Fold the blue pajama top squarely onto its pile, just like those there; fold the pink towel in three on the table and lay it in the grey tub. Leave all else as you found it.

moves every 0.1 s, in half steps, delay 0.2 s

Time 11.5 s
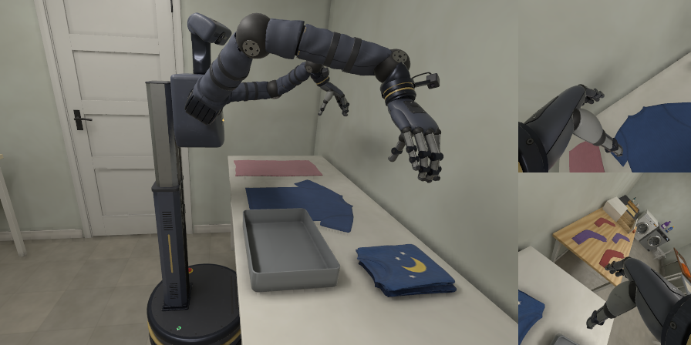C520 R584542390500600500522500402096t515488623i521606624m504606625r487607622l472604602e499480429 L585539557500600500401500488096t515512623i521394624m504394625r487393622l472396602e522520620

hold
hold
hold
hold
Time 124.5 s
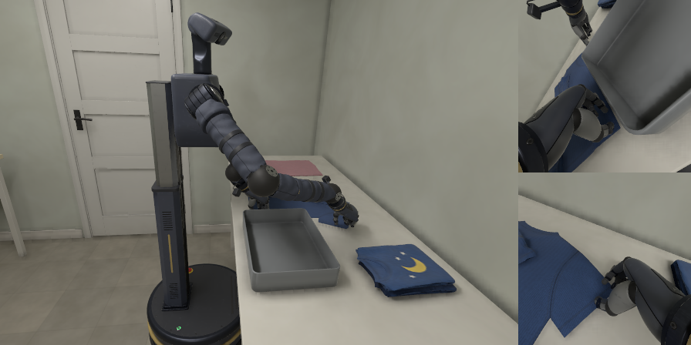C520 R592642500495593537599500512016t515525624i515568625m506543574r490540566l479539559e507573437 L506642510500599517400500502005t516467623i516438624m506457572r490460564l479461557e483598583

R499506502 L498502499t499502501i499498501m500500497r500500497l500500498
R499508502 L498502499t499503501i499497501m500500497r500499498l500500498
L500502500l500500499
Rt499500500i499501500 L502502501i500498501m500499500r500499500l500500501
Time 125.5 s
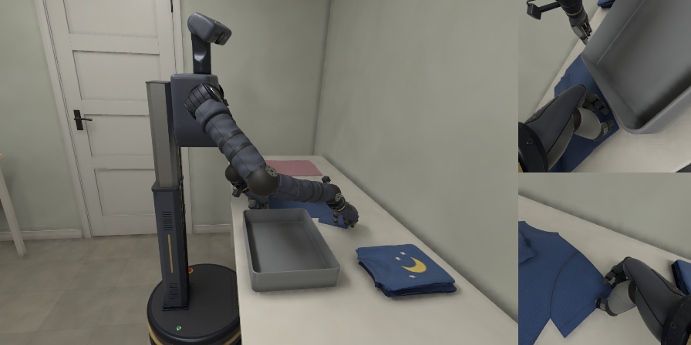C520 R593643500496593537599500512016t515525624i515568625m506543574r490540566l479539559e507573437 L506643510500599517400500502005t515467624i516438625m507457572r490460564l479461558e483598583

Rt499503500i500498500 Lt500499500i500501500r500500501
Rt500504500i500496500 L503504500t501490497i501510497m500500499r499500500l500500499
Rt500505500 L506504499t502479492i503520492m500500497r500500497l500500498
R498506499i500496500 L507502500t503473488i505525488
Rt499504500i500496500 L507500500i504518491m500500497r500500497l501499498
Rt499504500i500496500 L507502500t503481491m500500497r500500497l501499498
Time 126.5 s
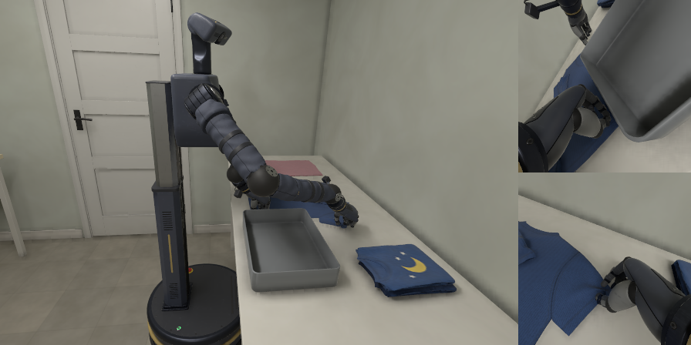C520 R593643500496593537599500512004t516533624i515561625m506543574r490540566l479539559e507573437 L508643510500599517400500502000t515457621i517448622m507456567r490459559l479460554e483598583

Rt499505500i501496500 L507504500t504478490m500499498r499499498l500499498
Rt499505500i501496500 L504504501i504520490
R498506499t499505500i500496500 Lr499499499
Rt498505500i500495500 L502506501t504477489i504521489r500499499l500499499
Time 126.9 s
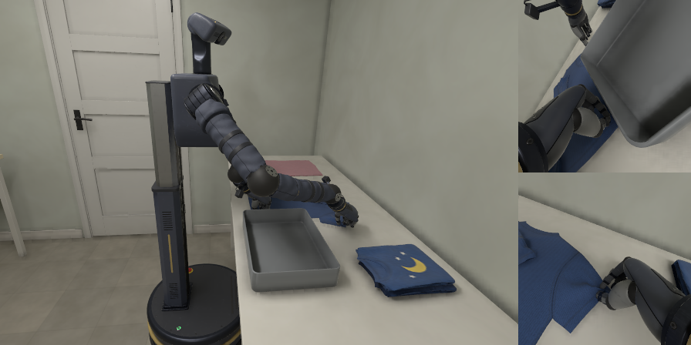C520 R593643501496593537599500512000t516537625i517556625m506543574r490540566l479539559e507573437 L509643510500599517400500502000t515457622i517449622m507456563r490458557l479459552e484597583

Rt498507499i500495499 L502506501m500500499
Rt499508499i501493498 Li504521489
Rt499509497i501491497
R501510498t501520492i504479492m500500497r500500498l500500498
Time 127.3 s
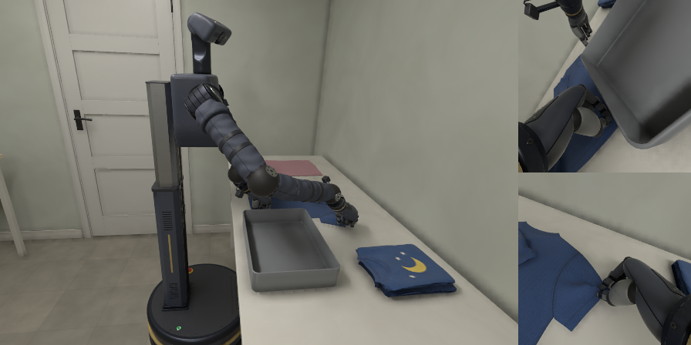C520 R592643501496593537599500512000t516539626i516555626m506543574r490540566l479539559e507573437 L509643510500599517400500502000t515457622i517449623m507455563r490457556l478458551e484597583

Rt502531485i506468485r500500497l501500497
Rt503534482i507466482m500500497 Li504522488
Rm500500497r500500497l501501497
Rt503535482m500500497r500500497
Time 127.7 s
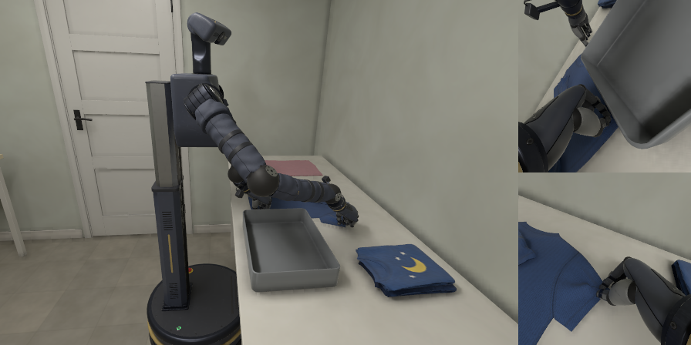C520 R593643501496593538599500512000t516539626i516553626m506543571r490540564l479539557e507573437 L509643510501599517400500502000t515457622i517449623m507455562r490457556l478458551e484597583

Rm500500497l500500498 Lt504476488
Rm500500497r500500497l500500498
Rm500500497l500500498 L502504501
Rm500500497r500501497l500501498 L502500501
Rm500500497l500501498 L502494501
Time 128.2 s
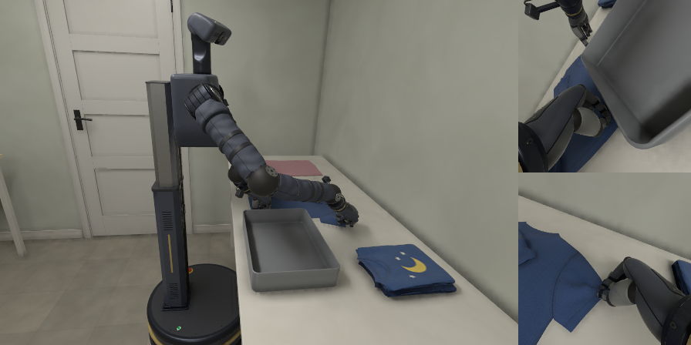C520 R593643501496593538599500512000t516539625i516552626m506544567r490540560l479540554e507573437 L509643510500599517400500502000t514457622i517449623m507455562r490457556l478458551e484597583

Rm500501498 L502490501
Rm500501498r500501499l500501499 L500488500
Rm500501499
Rr499501499
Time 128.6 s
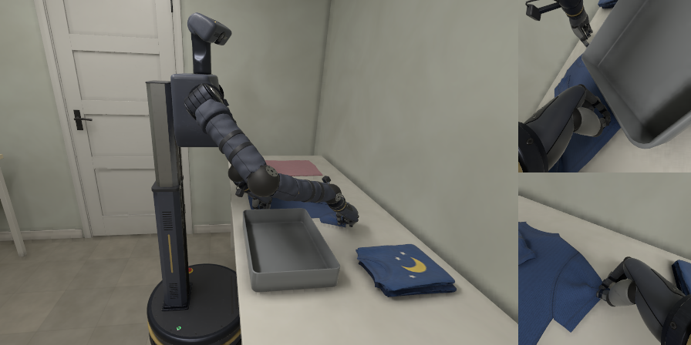C520 R593643501496593538599500512000t516539625i516552626m506544564r490541557l478541552e507573437 L509642510500599517400500502000t514457622i517449623m507455562r490457556l478458551e484597583

Rr499501499 L503500500t501504502i499495502m499501509r500502508l501503507
Lt501501502i499498502m499501512r500502511l501503509
Rr500501499 Li499499502
R500500500500500500500 Lt500498501i500502501r500500504
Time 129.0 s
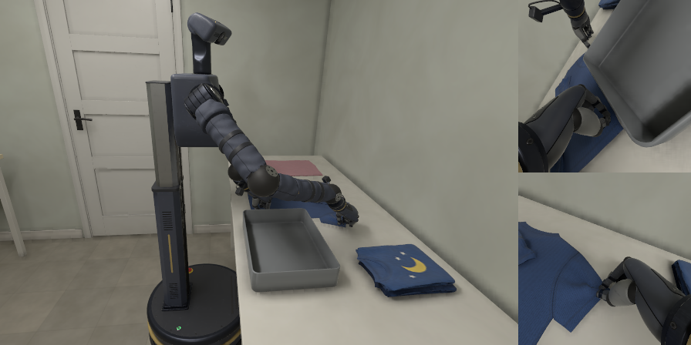C520 R593643501496593538599500512000t516539625i516552626m506545563r490542556l478542551e507573437 L509641510500599517400500502000t515458623i517447624m506457567r490459560l479460554e484597583

Lt500498500i500505500
Lt502486495i503515494m500500498r500500498l500500499
Lt503474488i505526487m500500497r500500497l500500497
R500502500 Lt504467484i506531483m500500497r500500497l501500497
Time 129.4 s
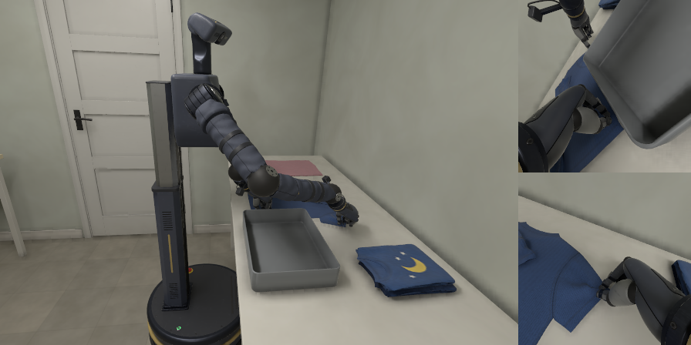C520 R593643501496593538599500512000t516539625i516552626m506545563r490543556l478542551e507573437 L509641510500599517400500502000t514459625i516447626m506456574r490459566l479461559e484597583

Rt503535483 Lt505465485i506530483m500500497r500500497l501499497
Rt502527489i505476489m500501499r500501499l500501499 L502500501t505474489i505526486l501500499
Rt501526490i504478490 L503498502t505493497i501507496m500500501r500500501l500500501e493504500
Rt502529488i505475488 L505498503t505515500i499483501m500500504l500500503e490506500
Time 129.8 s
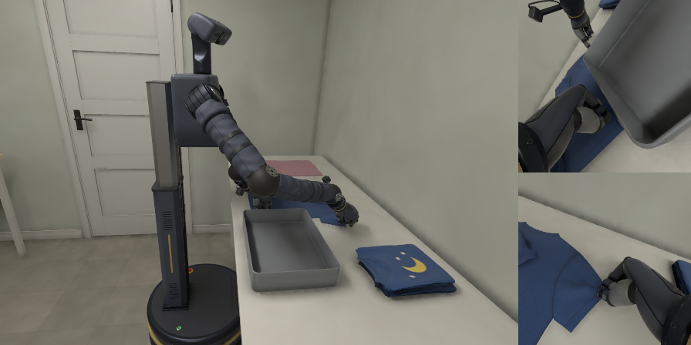C520 R593643501496593538599500512000t516539625i516552626m506545563r490543556l478542551e507573437 L509641510500599517400500502000t511455624i517450625m506456570r490459562l479460556e484597583

Rt502532486i505472486l500499500 Lt504520500i499477501m500500504r500500502
Rt503534484i506468484m500499501r500500501 Lt501523500i499480501r500500502l500500502
Rt503535482i507467482 Li499488500r500500502
Lt500507500
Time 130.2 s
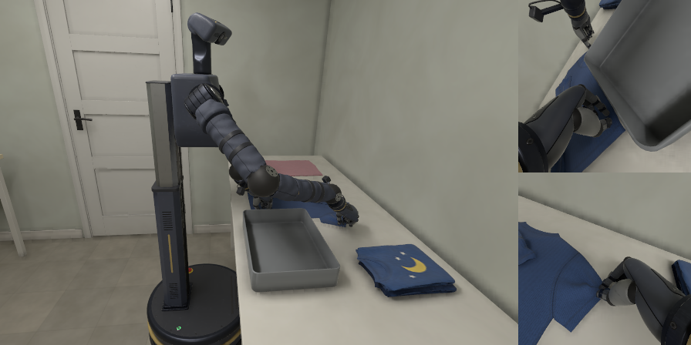C520 R593643501496593538599500512000t516539626i517553626m506546562r490543555l478542550e507573437 L510641510500599517400500502011t515470624i516432626m506456574r490460564l479461558e483598584

Rt503536482 L500502500
hold
L500502500
L500502500
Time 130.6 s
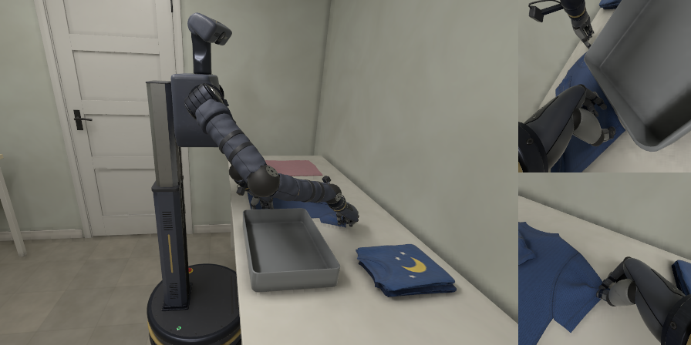C520 R593643501496593538599500512000t516539626i516552626m506545563r490543556l478542550e507573437 L510641510500599517400500502025t515481624i515425626m506456574r490460566l479461559e483598584

hold
Li499501499
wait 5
Le508496499
Le521488498
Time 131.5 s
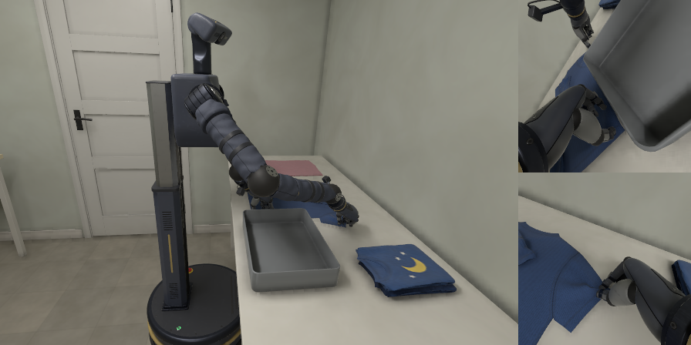C520 R593643501496593538599500512000t516539626i516552626m506545563r490543556l478542550e507573437 L510641510500599517400500502025t515481624i515426625m506456574r490460566l479461559e483598584

Le530482499
L501502498
Rt503533485i506470485 L498504496
Rt503536482i507468482 L496504495t500499500
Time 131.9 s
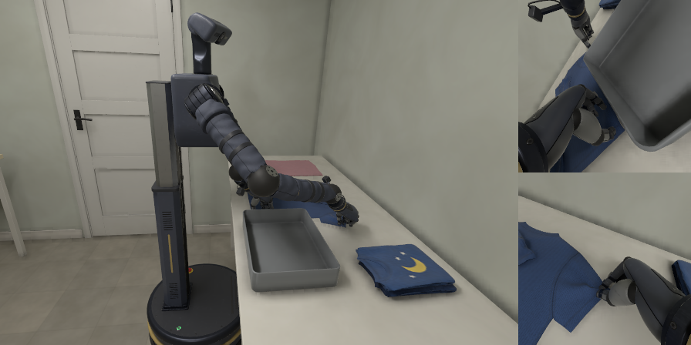C520 R593643501496593538599500512000t516539626i516552626m506545563r490543556l478542550e507573437 L510641510500599517400500502025t515481624i515426625m506456574r490460566l479461559e487595583

L498504496e487506494
L501504498e485508497
hold
hold
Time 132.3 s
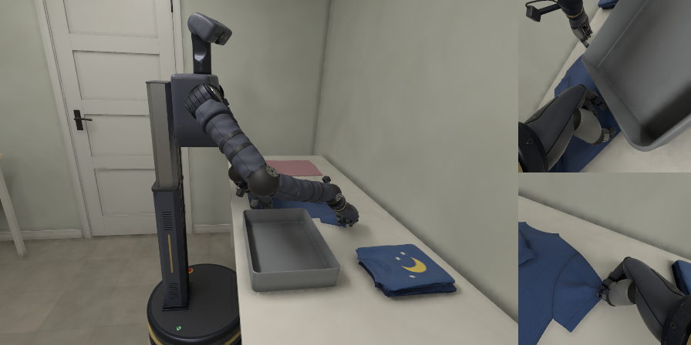C520 R593643501496593538599500512000t516539626i516552626m506545563r490543556l478542550e507573437 L510642509500599517400500502024t515480624i515426625m506456574r490460566l479461559e485596583

hold
L500502500
L500504500
hold
hold
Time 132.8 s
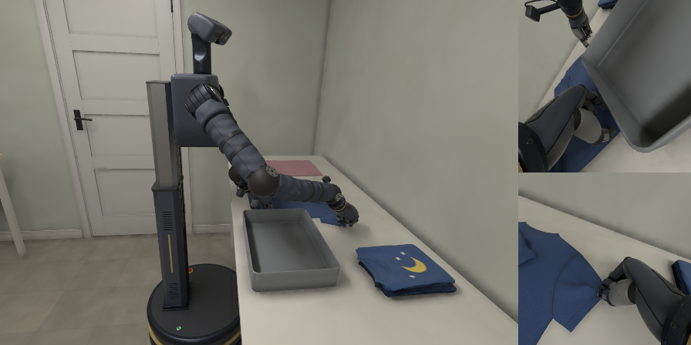C520 R593643501496593538599500512000t516539626i516552626m506545563r490543556l478542550e507573437 L510642509500599517400500502024t515480624i515426625m506456574r490460566l479461559e485597583

L500504500
hold
Lt501500500i501500500
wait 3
L502504501t501496500i500504500
L503504502
L506504502
L507504500t500496500i499504500
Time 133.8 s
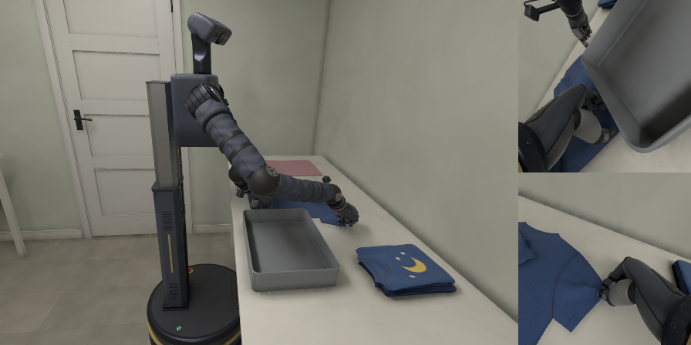C520 R593643501496593538599500512000t516539625i516552626m506545563r490543556l478542550e507573437 L510643509500599517400500502021t515478624i515428625m506456574r490460566l479461559e485597583

L507504500t500496500
L506504502i500504500
L506504502t501496500i500504500
L506504502t501496500i500504500
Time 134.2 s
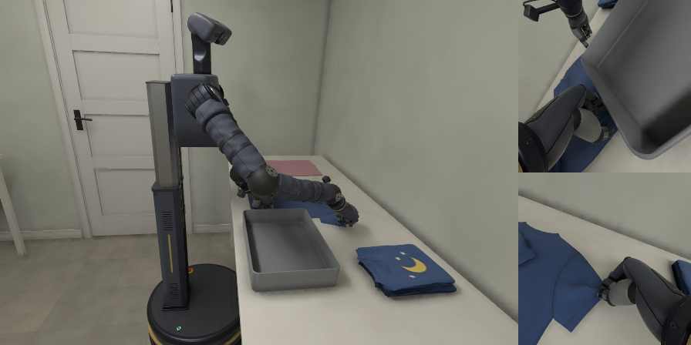C520 R593643501496593538599500512000t516539626i516552626m506545563r490543556l478542550e507573437 L511643509500599517400500502016t514475624i515432625m506456574r490460566l479461559e485596583

L507504500t501496500i500504500
L507504500t501496500i500504500
L507504500t501496500i500504500
L508504503t501496500i501504500
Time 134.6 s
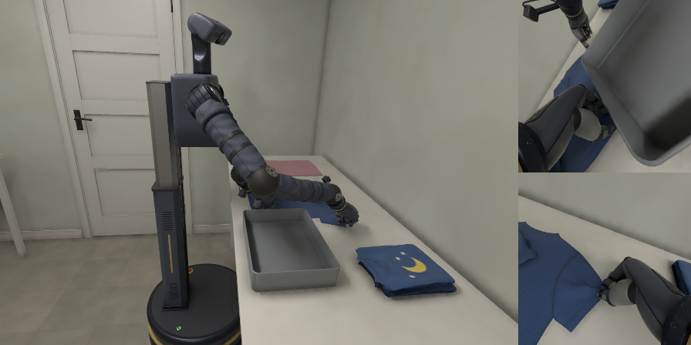C520 R593643501496593538599500512000t516539626i516552626m506545563r490543556l478542550e507573437 L512643509500599517400500502010t514472624i515437625m506456574r490460566l479461559e485596583

L508504503t501496500i501504500
L507504500t501496500i501504500
L507504500t501496500i500504500
Lt501495500i500504500
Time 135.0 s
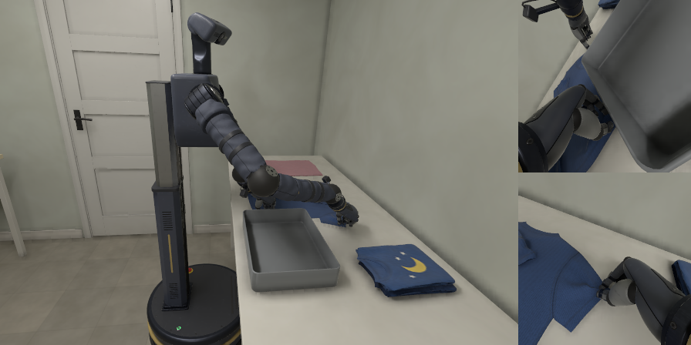C520 R593643501496593538599500512000t516539626i516552626m506545563r490543556l478542550e507573437 L513643509500599517400500502004t514468624i516442625m506456574r490460566l479461559e486596583

Lt501495500i500504500
Lt501495500i501504500
Lt501495500i501505500
Lt501494499i501506499
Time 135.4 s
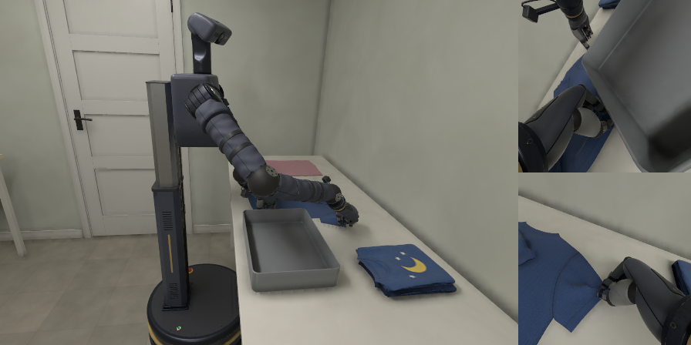C520 R593643501496593538599500512000t516539626i516552626m506545563r490543556l478542550e507573437 L514642509500599517400500502000t514464625i516445626m506456574r490460566l479461559e486596583

Lt501493499i501507498
Lt501494498i501506498
Lt502484495i502515495m500500498r500500499l500500499
Lt503474489i504526488m500500497r500500497l500500497
Lt505466484i507533482m500500497
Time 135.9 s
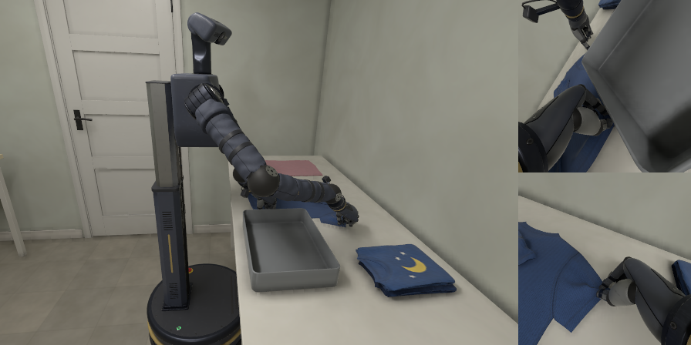C520 R593643501496593538599500512000t516539626i516552626m506545563r490543556l478542550e507573437 L514642509500599517400500502000t514463625i516446626m506456574r490460566l479461559e486596583

Lm500500497r500500497l501499497
Lm500500497r500500497l501499498
Lm500500497l501499498
Lm500500497r500500497l500500498
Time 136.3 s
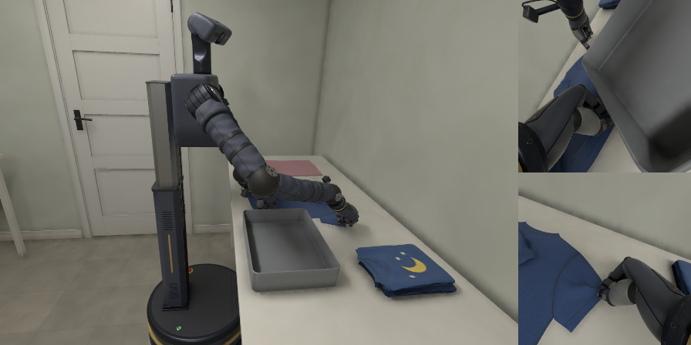C520 R593643501496593538599500512000t516539626i516552626m506545563r490543556l478542550e507573437 L514642509500599517400500502000t514463625i516448626m506456569r490460562l479460555e486596583

Lm500500497l500500498
Lm500500497r500499497l500500498
Lm500500497l500499498
hold
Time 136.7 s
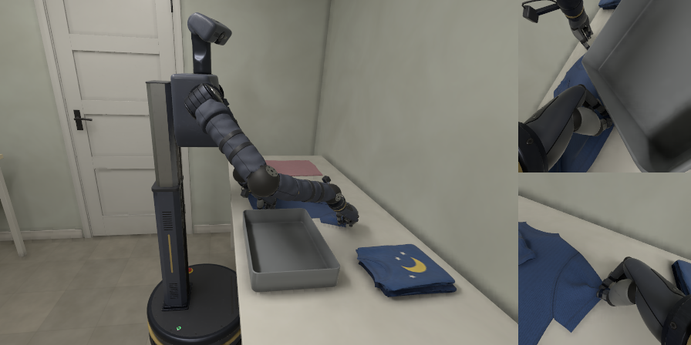C520 R593643501496593538599500512000t516539626i516552626m506545563r490543556l478542550e507573437 L514642509500599517400500502000t514463625i516448626m506456566r490459558l479460553e486596583

Lm500499498r499499499l500499499
Lr499499499
hold
R502500501 L499504502r500499499
R500492503 L500498503
R499484504498500499500 L499494504r500499499e488508504
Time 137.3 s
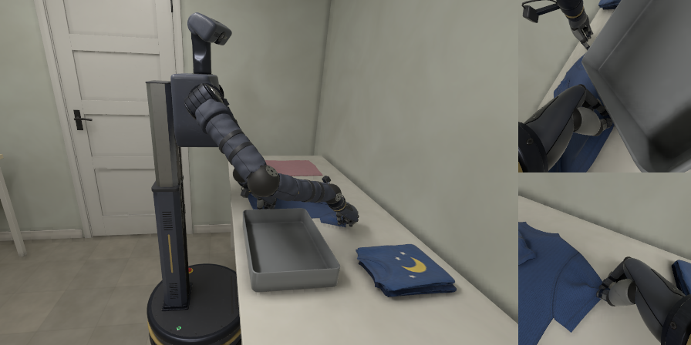C520 R593643501496593538599500512000t516539626i516552626m506545563r490543556l478542550e507573437 L514642509500599517400500502000t514463625i516448626m506455563r490458556l478458551e486596583

R501478506497500498500t502528488i505475488r500500499 L499492504498498499500e482512505
R500474507497498498500t501520493i503483493m500501499 L499490504496500499500e485510507
R498474510497498498500 L499488504496500499500
R499476512496498499500 L500488507496500499500
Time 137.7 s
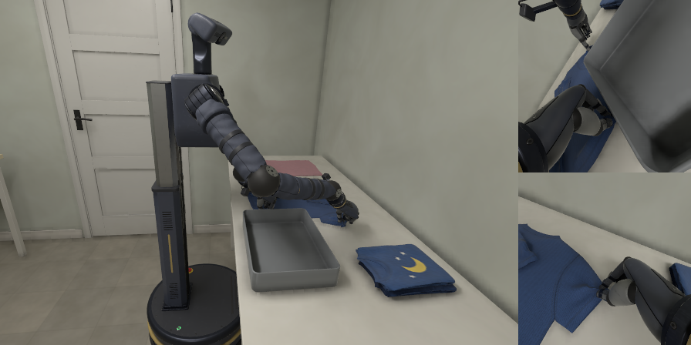C520 R593639502496593536599499513000t516539626i517553626m506545563r490543555l478542550e507572436 L514641510500599516400500502000t514463625i516448626m506455563r490457556l478458551e484598584

R498476513494498498500 L498488506494500501500
R499474516492498497500m500499501 L499490509494500501500
R496472519493498495500 L498488510493500500500
R497470522493498495500 L498488510491498499500
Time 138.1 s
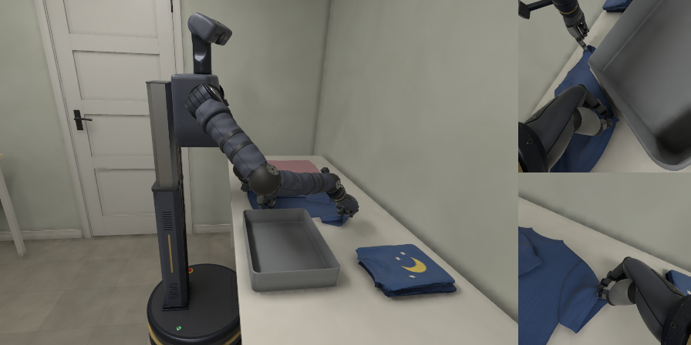C520 R593633504497595532599498514000t517539626i520553626m506546562r490543555l478542550e508571436 L514638511500599512400500502000t514463625i516448626m506455563r490457556l478458551e483598587

R496472524491498496500 L498488510490498500500
R496472527489496495500t500519493 L498488513490500500500
R495474528487496494500 L497488515488500499500
R494474533487496494500 L496490517487500501500
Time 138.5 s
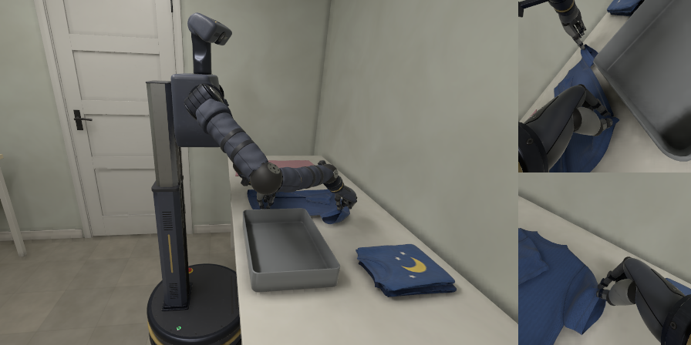C520 R592627509500597526599495516000t515540625i520553626m506545563r490543555l478542550e509571437 L513636513500600505400500501000t514463625i516448626m506455563r490457556l478458551e483599591

R495474535486496492500 L497490518486500500500
R494474537484496491500 L497488518486498500500
R493476539484496491500 L498490520484498501500
R494480537486496492500 L496492519484500501500
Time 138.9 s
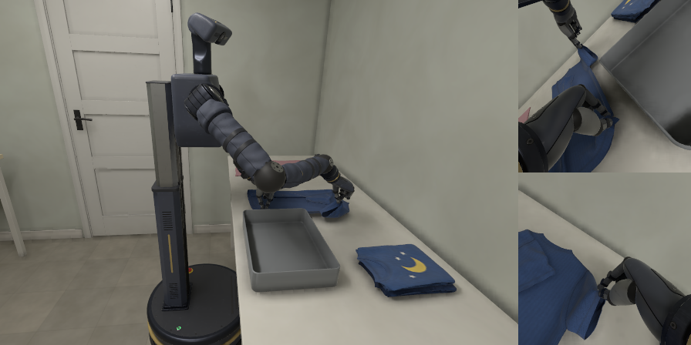C520 R591622516505599515598492520000t512542624i520552626m506545563r490543555l478542550e512571441 L513633516500600495400500500000t514463625i516448626m506455563r490457556l478458551e481600599

R497488525491498496500 L496494512490500500500
R500496507
hold
hold
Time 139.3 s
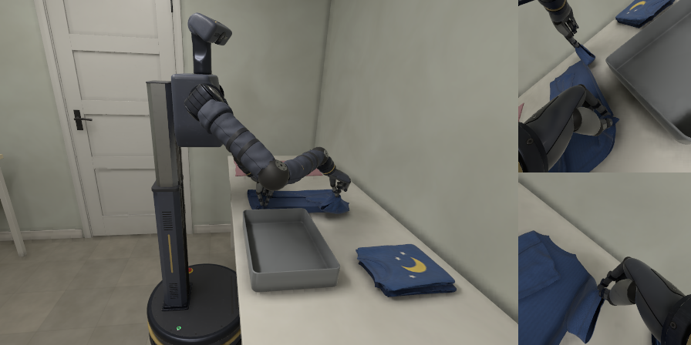C520 R590619521508599508597490522000t512543624i520552626m506545563r490543555l478542550e515572445 L512632519500599487400500500000t514463625i516448626m506455563r490457556l478458551e479600604

hold
hold
R499500502
L500500500
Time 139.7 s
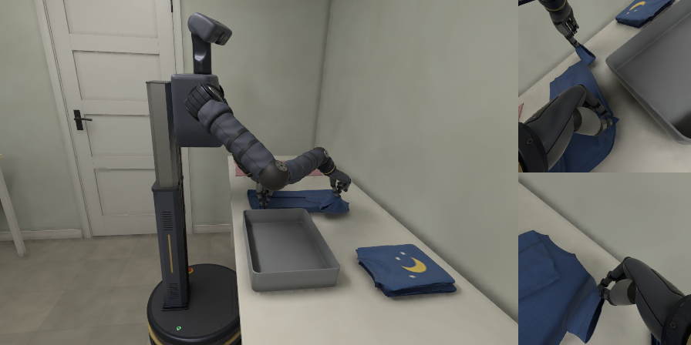C520 R590619520508599508597490522000t512543624i520552626m506545563r490543555l478542550e515572445 L512632519500599487400500500000t514463625i516448626m506455563r490457556l478458551e479600604

hold
hold
R496490519492498494500e511494512 L499496509491500499500
R493480539485496490500 L496492519484500499500
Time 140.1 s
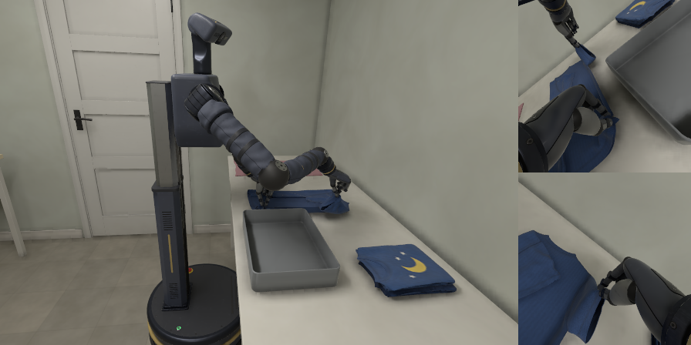C520 R590619520508599508597490522000t512543624i520552626m506545563r490543555l478542550e515572445 L512632519500599487400500500000t514463625i516448626m506455563r490457556l478458551e479600604

R492474550482496487500t505517493i500482492l501500501 L495490528481498499500
R492478550481496489500t505516494i500484493 L495492528480498501500e486496551
R493482549482496487500 L496494524480500501500
R492486546482498487500 L497494522480500501500
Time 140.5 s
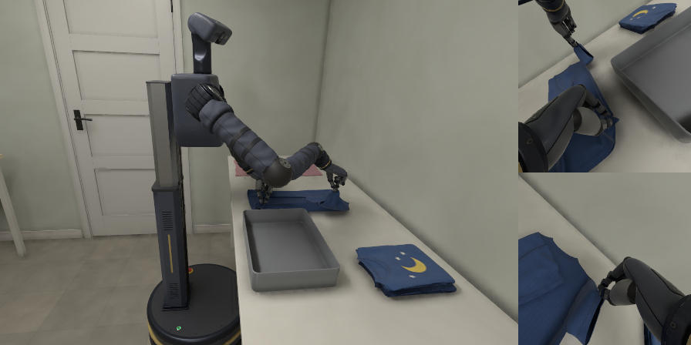C520 R589615529516599497595485526000t509543624i517552626m506545563r490543555l478542551e519571452 L511630523500597475400500499000t514463625i516448626m506455563r490457556l478458551e476600614

R491490548482498487500 L496496524478498500500
R492492550480498486500 L494498525478498500500
R492494550480498486500 L494498525481500499500
R491498548482498487500e514498554 L496500524481500499500
